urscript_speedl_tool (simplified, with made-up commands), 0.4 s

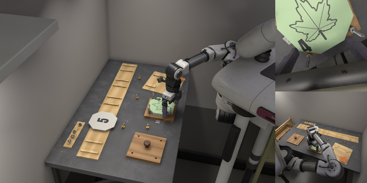R 176 941 1123, 1 100 1, 58 -1 82, 109. Base. Camera 987, 1 60 80, 100 -1 0

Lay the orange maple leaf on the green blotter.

speedl(in_tool([0.000, 0.000, -0.030, 0.00, 0.00, 0.00]), a=5)
rq_move(0)
set_base([0.000, 0.000, 0.000])
